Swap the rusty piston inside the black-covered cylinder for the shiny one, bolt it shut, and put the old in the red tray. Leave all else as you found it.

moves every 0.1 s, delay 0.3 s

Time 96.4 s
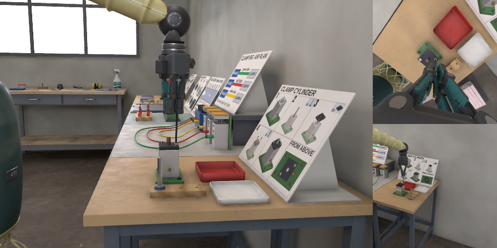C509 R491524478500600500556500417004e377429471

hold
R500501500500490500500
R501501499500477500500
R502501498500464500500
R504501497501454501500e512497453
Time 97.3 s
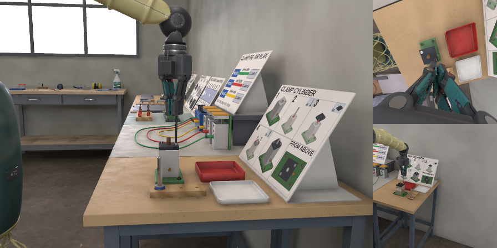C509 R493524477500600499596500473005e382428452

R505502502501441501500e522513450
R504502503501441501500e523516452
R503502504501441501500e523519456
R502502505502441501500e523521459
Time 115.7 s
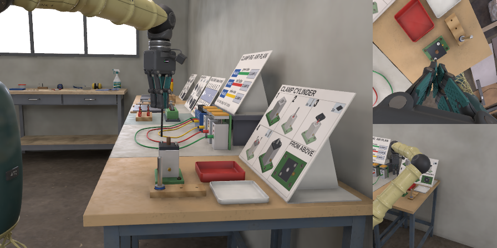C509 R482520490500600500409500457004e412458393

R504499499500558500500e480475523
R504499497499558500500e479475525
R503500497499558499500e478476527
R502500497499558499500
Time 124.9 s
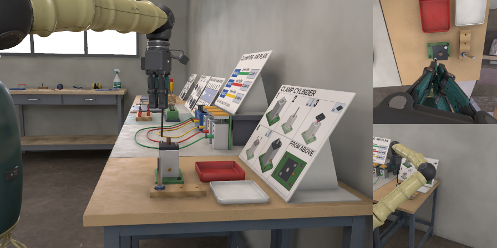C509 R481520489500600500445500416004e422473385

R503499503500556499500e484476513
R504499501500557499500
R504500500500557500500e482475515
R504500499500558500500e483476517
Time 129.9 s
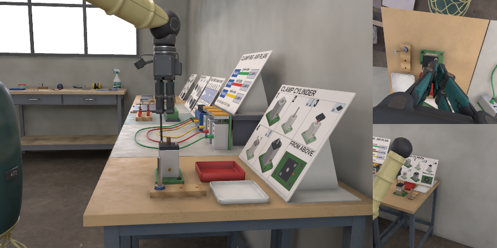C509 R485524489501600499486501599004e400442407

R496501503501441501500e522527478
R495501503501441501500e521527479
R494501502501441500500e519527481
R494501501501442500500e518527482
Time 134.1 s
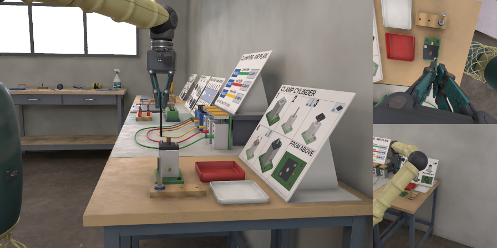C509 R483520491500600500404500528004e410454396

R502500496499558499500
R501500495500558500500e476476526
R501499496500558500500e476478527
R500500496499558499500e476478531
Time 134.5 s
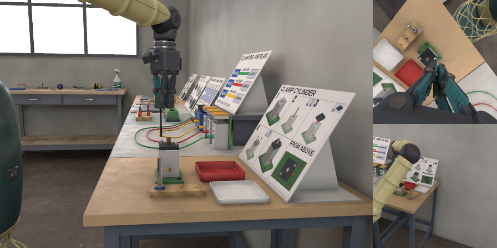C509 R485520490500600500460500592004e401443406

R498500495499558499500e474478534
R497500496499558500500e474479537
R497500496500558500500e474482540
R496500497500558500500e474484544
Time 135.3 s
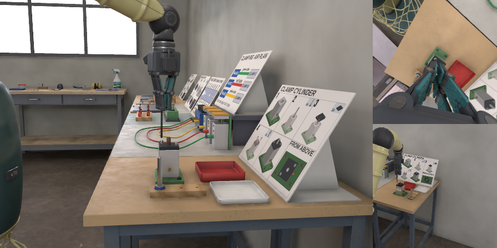C509 R483521486499600501598500522004e379426438

R496500502500549500500e483500548
R498500502500539500500e488502539
R498500501499528500500
R499501500499517500500
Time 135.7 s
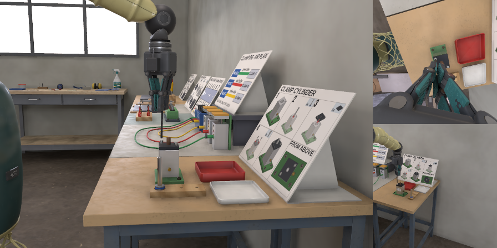C509 R481521486500600500582500442004e371425460

R499503501
R500504500
R500504500
R500504500
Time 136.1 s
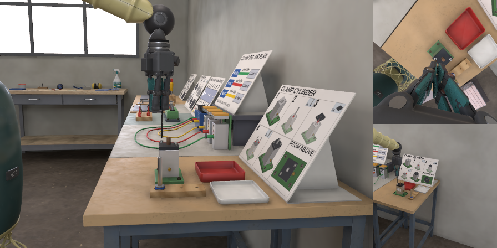C509 R481522487500600500555500417004e368426469

R500504501
R500503500
R500502500
hold
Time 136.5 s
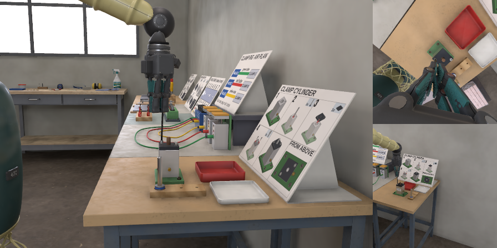C509 R481524487500600500556500417004e369426469

hold
R500501500500490500500
R501501499500477500500e507497474
R503501498501464500500
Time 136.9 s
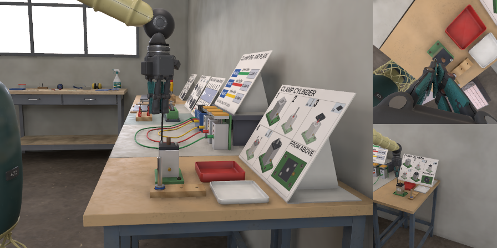C509 R481524487500600500557500418004e369426469

R504502497501454501500
R504502498501447500500e520502446
R505502500501443500500e523505443
R505502500501441501500e526509445
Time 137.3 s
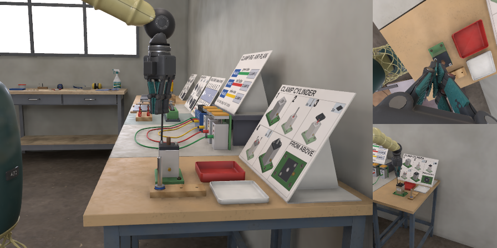C509 R482524486500600499589500454004e374425455

R505502502501441501500e527513447
R505502503501441501500e528517450
R504502503502441501500e528520453
R503502504502441501500e528522456
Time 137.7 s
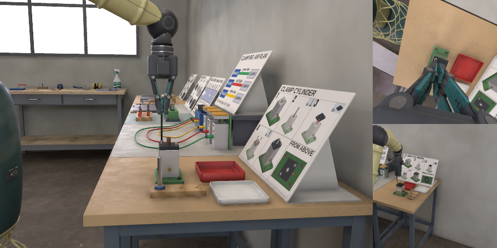C509 R484524486500600499593500538005e383428432

R502502505501441501500e528523461
R501502506501441501500e529525465
R500502506501441501500e528526468
R498502506501441501500e526526471
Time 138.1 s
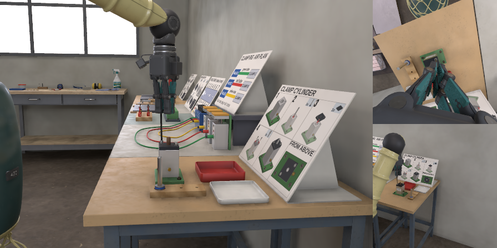C509 R485524488501600499529500596004e394437414

R497502505500441501500e525527474
R496502505500441501500e524527476
R496502504501441501500e522527478
R495501503501441501500e520527479
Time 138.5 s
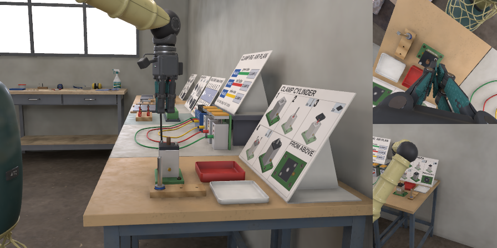C509 R485523490501600499436501577004e405447402

R495501502501441501500e519528479
R495501500501442501500e518527481
R495501499501443501500e517526482
R495501498501444501500e516526483
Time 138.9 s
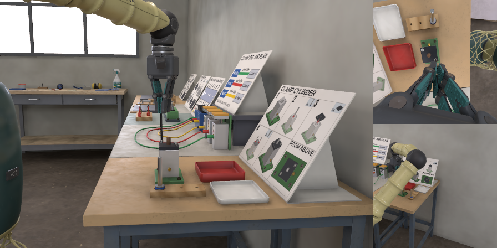C509 R483523491500600499400500500004e413458394

R495501497501444501500e515527484
R496501497501444501500e514527486
R497501496501444502500e514526488
R499501495501445502500e514526489
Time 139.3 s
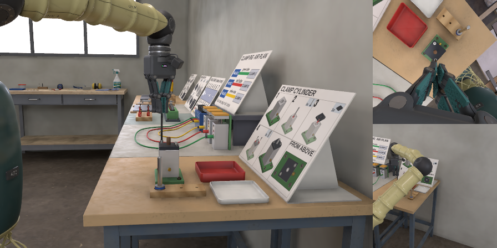C509 R481523490501600499426500433004e420469387

R499501495500446501500e513525491
R500501495500448501500e512523493
R501501496500451501500e511521495
R502501497500459501500e509518496
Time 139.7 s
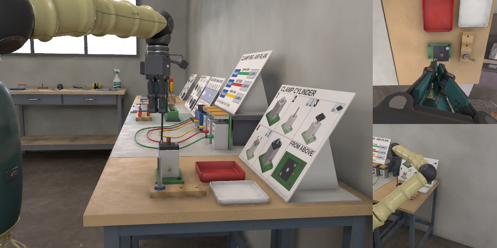C509 R480523488501600500500500400004e425480382

R501502498500470501500
R500500499500483500500
R500497500499496500500
R500492501499503501500
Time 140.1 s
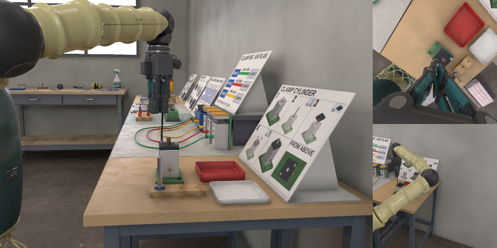C509 R481523486500600501557500418004e429487380

R499488501
R499490500
R500495500
hold
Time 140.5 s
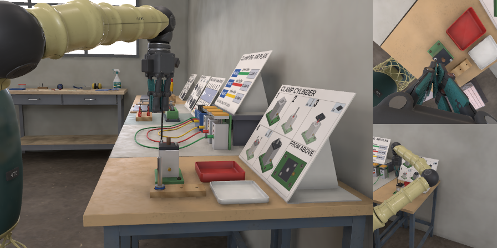C509 R481520486500600500559500419004e428486381

hold
hold
R500500501500511499500e499498500
R500500502500523499500
R499500504500535500500
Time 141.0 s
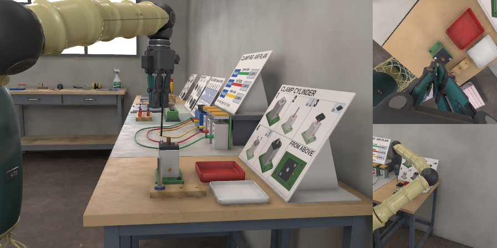C509 R481519486500600500559500419004e428485381

R498499505500545500500e491482505
R499499505500551499500e490481505
R500500504500552499500e488479507
R500500504500553500500e487477509
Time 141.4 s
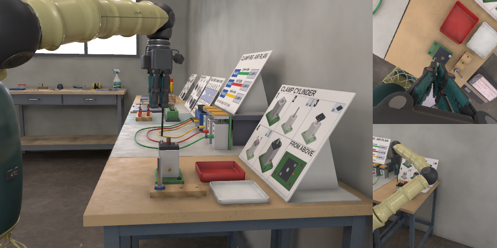C509 R480519488500600500513500401004e425479382

R501499505500555500500e486476510
R502499505499555499500e486476512
R503500504499555499500e486476513
R504500502500556499500e485476513
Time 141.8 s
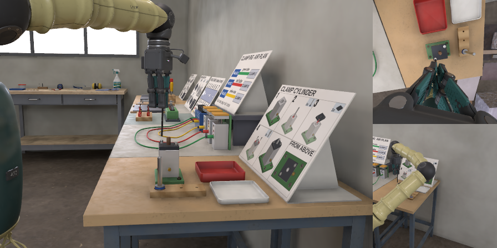C509 R481519489500600500446500416004e420470386

R504500501500557500500e483475514
R504499500500558500500e482475516
R505499500499558499500e482475518
R505500499499558499500e481475519
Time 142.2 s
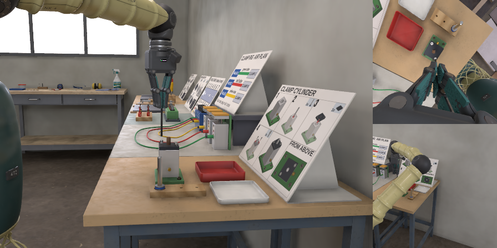C509 R482520491500600500401500485004e413459392

R504500498500558499500e479475520
R503500497500558499500e478475522
R502499496499558500500
R501500496499558500500e477476526
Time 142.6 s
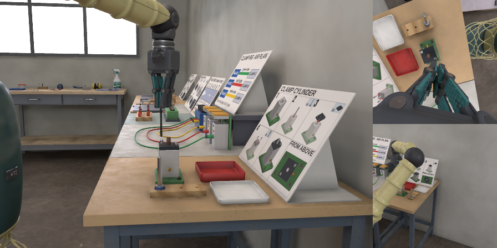C509 R484520490500600500425500566004e405448401

R501500496499558499500e476478527
R500500495500558499500e475478530
R498499495500558500500e474478533
R497500496499558500500e474479537
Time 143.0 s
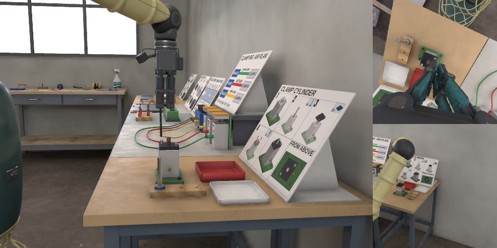C509 R485520489500600500503500600004e396438412

R497500496499558500500e474482541
R496500497499558499500e473484544
R495500498499558499500
R495500500500558500500
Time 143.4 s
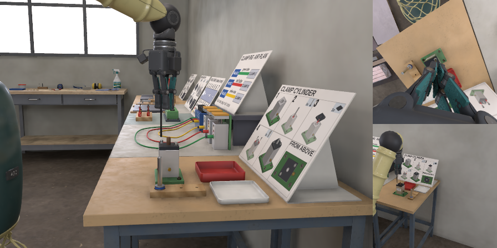C509 R484521486499600500585500553004e385429428

R495500501500558500500e477493552
R496500501499554500500e480497550
R496500501499549500500e483500547
R497501502499539500500e487502539
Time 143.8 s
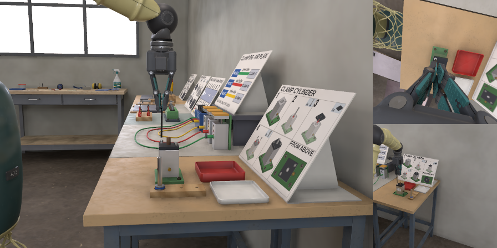C509 R483521486500600501598500479004e374425450

R498501502499528499500
R499501501500516500500
R500502500500506500500
R500503499500501500500
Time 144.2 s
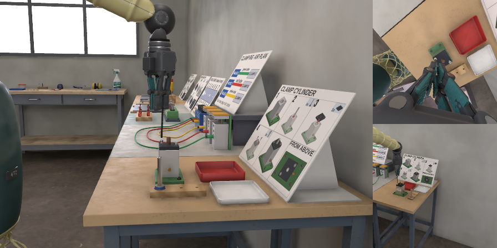C509 R481521487500600500560500420004e369425467

R500504500
R500504501500500500500
R500505501
R500504500
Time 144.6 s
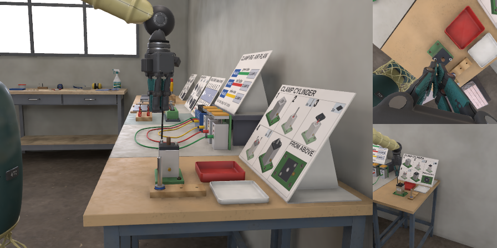C509 R481522486500600500556500417004e369426469

hold
hold
R500501500500489500500
R501502499500477500500
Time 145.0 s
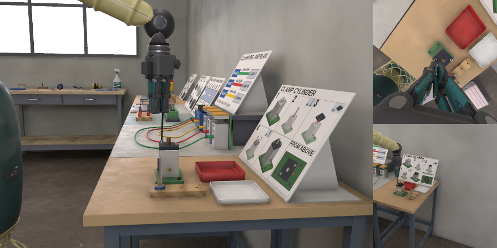C509 R481524487500600500556500417004e369426469

R502502498501465500500e512497462
R504502498501454500500
R505502498501446500500e521502445
R505502499501443501500e524506443
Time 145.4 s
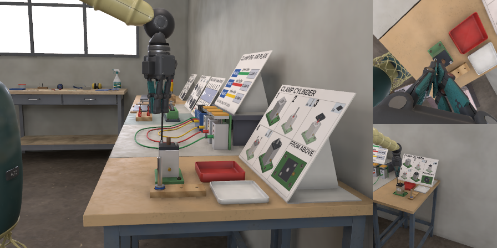C509 R481524486500600500578500438004e371425460

R505502500501441501500e526509444
R505502501501440500500e527513446
R505502503501441500500e528516449
R504502504501441501500e529519453
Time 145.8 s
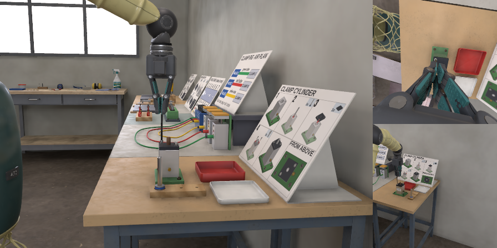C509 R483523486500600499599500516005e380427438

R503502504501441501500e529522457
R502502505501441501500e528524460
R501502505501441502500e528525464
R500502506501440502500e528526468
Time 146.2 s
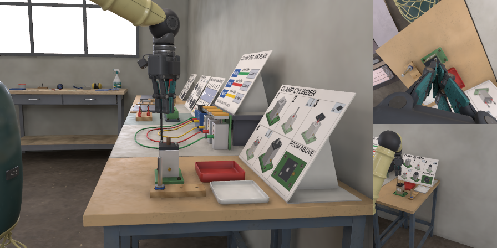C509 R485523487501600499550501587005e391434419

R499502506501441501500e526526470
R497502505501441501500e524527473
R496502504501441501500e523527475
R496502503501440501500e522527477
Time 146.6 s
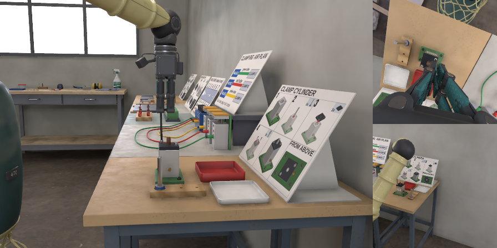C509 R485523490500600499465501594004e402445405

R495501502501440501500e521527478
R495501502501441501500e520528479
R495501501501442500500e518528481
R495501500501443501500e516527482
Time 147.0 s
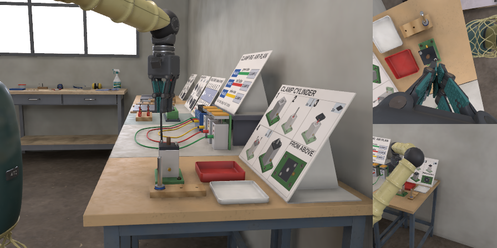C509 R483523491500600499405500532004e411455396

R495501498501444501500e516526483
R496501497501444501500e515527483
R497501496501444501500e515527485
R498501495501444502500e514527487
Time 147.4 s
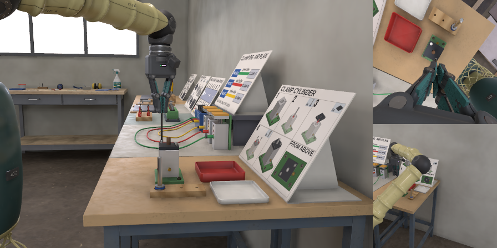C509 R481523490501600499419500441004e418466389

R499501495501444502500e513526488
R499501495501445501500e512525490
R500502495500448500500e512523492
R501501495500451501500e511521494
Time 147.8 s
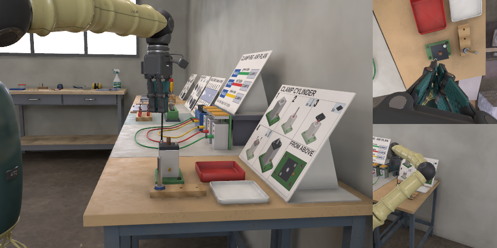C509 R480523488500600500490500401004e424477383

R502501496500459501500e509518496
R502502498500470500500e507513498
R501500499500483500500
R500497500500497500500
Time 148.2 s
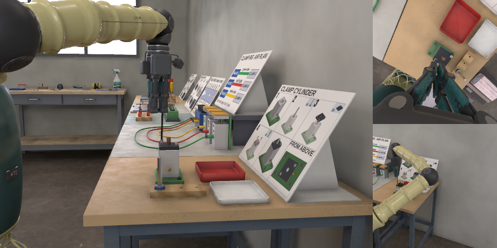C509 R481523486500600500549500413004e428486380

R500493501500503500500
R499488501
R500489500
R500495500
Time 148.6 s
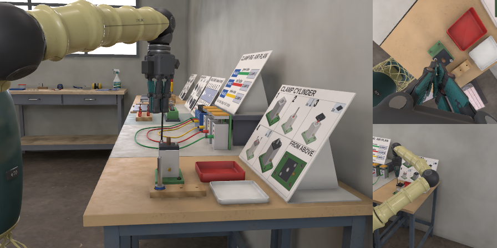C509 R481522486500600501559501419004e429486380

hold
hold
hold
R500500501499511500500
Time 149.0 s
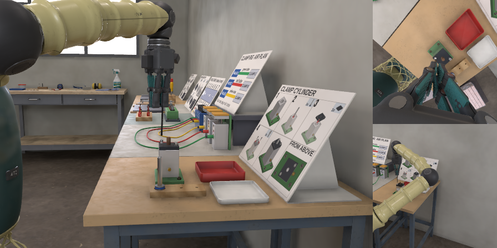C509 R481519486500600500558500419004e428485381

R500500502499523500500e496492503
R498499504500535500500
R498500504500545499500e491483504
R499499505500551499500e489479506
R500500506500554500500e488477508
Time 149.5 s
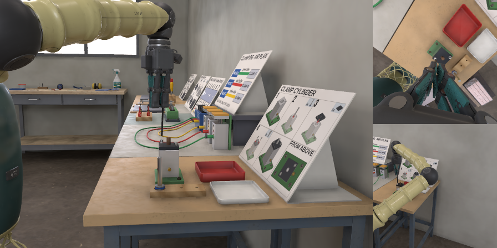C509 R481519487500600500538500407004e426481382

R501499505500555500500e487477510
R502499505499555499500e486476511
R502499504499556499500e486476512
R503499504500556499500e485476512
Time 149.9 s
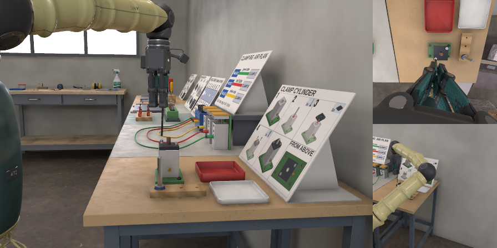C509 R481519489500600500453500412004e421472385

R504500502500556499500e484476513
R505500501500557500500e484475515
R505500500500558500500e482475516
R504500499499558499500e481475518
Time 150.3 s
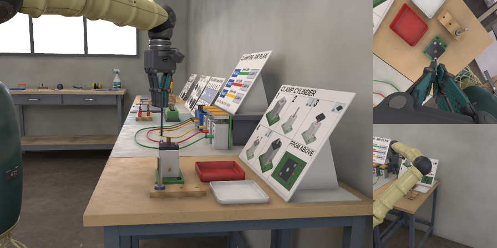C509 R482519491500600500403500476004e415462391

R504500498499558499500e480475519
R504499498500558499500e480475520
R503500497500558500500e479476522
R502500496500558500500
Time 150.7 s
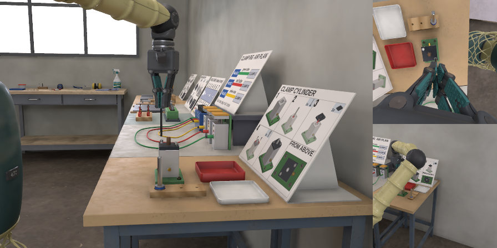C509 R484520490500600500414500550004e407451399

R501500495499558499500e476476526
R500499495499558499500e476477528
R499500495500558500500e475478531
R498500496500558500500e475479535
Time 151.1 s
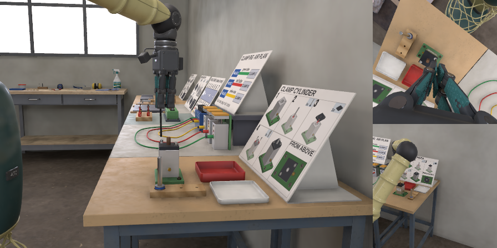C509 R485520489500600501483499599004e398440409

R497500497499558500500e474480538
R496500497499558500500
R496500497499557500500e474484544
R496500498499557499500e475487546
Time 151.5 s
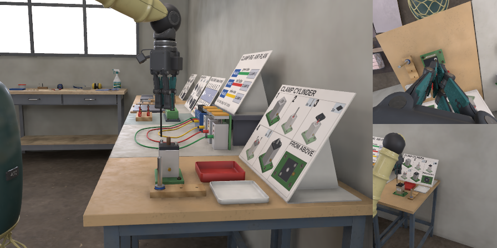C509 R485520487500600501565500576004e387431424

R495500499499558499500e475490550
R494500501500558500500e476494553
R495500502500554500500e480497552
R497500502499548500500e484500548
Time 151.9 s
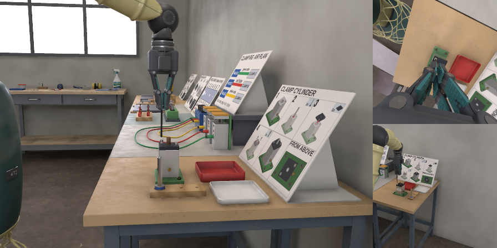C509 R483521486500600500600500499004e376425444

R498501502499538500500
R498500502499527500500
R499501501500515500500
R500503500500506500500
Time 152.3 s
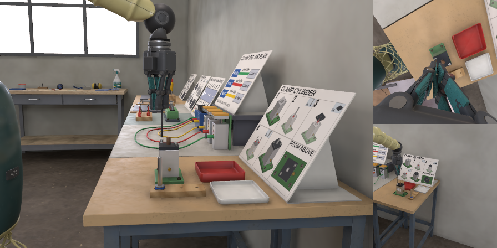C509 R481521486500600500571500429004e369425465

R500504500
R500504500
R499504500
R499504500
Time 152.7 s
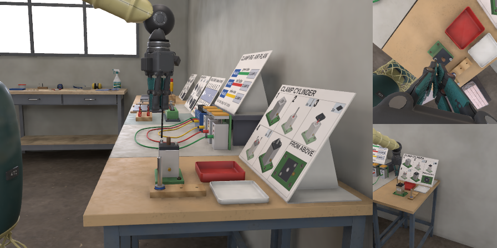C509 R481522487500600500555500417004e368426470

R500503500
hold
hold
R501501500500489500500
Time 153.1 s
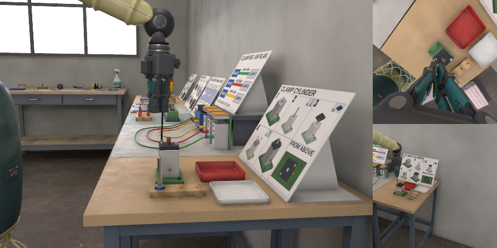C509 R481524487500600500555500417004e369426470

R501501499500477500500e507497474
R502502498501464500500
R503502497501454500500
R505502498501447500500e520502446
